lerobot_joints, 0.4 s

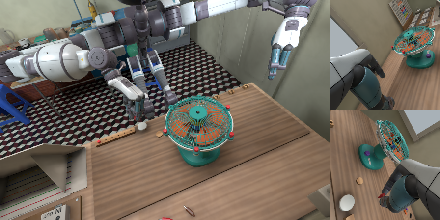R joints 147 66 -101 133 63 -64 29, 662 -209 953, 28 -25 -93, 77 64 6, 0, tips 21 45 153, 24 72 155, 9 56 79. L joints 149 67 -96 98 112 -57 -16, 781 320 1062, 12 -12 -99, -70 70 -17, 38, tips 22 -18 153, 22 -98 155, 9 -54 92. Torso joints 271. Base. Camera 1143 -180 1454, -67 14 -73, 35 93 -13
{"right_j1.pos": 147.3, "right_j2.pos": 66.0, "right_j3.pos": -101.0, "right_j4.pos": 133.3, "right_j5.pos": 63.4, "right_j6.pos": -63.9, "right_j7.pos": 29.4, "right_grip.pos": 0, "right_thumb_x.pos": 20.5, "right_thumb_y.pos": 44.6, "right_thumb_z.pos": 153.0, "right_index_x.pos": 24.1, "right_index_y.pos": 71.9, "right_index_z.pos": 154.8, "right_middle_x.pos": 8.9, "right_middle_y.pos": 55.5, "right_middle_z.pos": 78.7, "left_j1.pos": 148.7, "left_j2.pos": 67.0, "left_j3.pos": -96.4, "left_j4.pos": 97.9, "left_j5.pos": 112.3, "left_j6.pos": -57.3, "left_j7.pos": -15.6, "left_grip.pos": 32, "left_thumb_x.pos": 21.6, "left_thumb_y.pos": -17.6, "left_thumb_z.pos": 153.1, "left_index_x.pos": 21.5, "left_index_y.pos": -98.1, "left_index_z.pos": 154.7, "left_middle_x.pos": 8.9, "left_middle_y.pos": -54.2, "left_middle_z.pos": 92.4, "t1.pos": 271.3, "forward.pos": 0.0, "left.pos": 0.0, "turn_left.pos": 0.0}

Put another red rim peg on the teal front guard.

{"right_j1.pos": 147.6, "right_j2.pos": 62.7, "right_j3.pos": -98.1, "right_j4.pos": 123.6, "right_j5.pos": 90.0, "right_j6.pos": -50.3, "right_j7.pos": -9.9, "right_grip.pos": 0, "right_thumb_x.pos": 22.5, "right_thumb_y.pos": 58.0, "right_thumb_z.pos": 148.7, "right_index_x.pos": 25.8, "right_index_y.pos": 59.0, "right_index_z.pos": 149.8, "right_middle_x.pos": 8.8, "right_middle_y.pos": 54.7, "right_middle_z.pos": 79.1, "left_j1.pos": 148.5, "left_j2.pos": 66.9, "left_j3.pos": -96.5, "left_j4.pos": 97.9, "left_j5.pos": 112.2, "left_j6.pos": -57.1, "left_j7.pos": -15.7, "left_grip.pos": 32, "left_thumb_x.pos": 21.8, "left_thumb_y.pos": -17.9, "left_thumb_z.pos": 153.0, "left_index_x.pos": 22.0, "left_index_y.pos": -98.1, "left_index_z.pos": 154.8, "left_middle_x.pos": 8.9, "left_middle_y.pos": -54.2, "left_middle_z.pos": 92.5, "t1.pos": 273.2, "forward.pos": 0.0, "left.pos": 0.1, "turn_left.pos": 0.0}
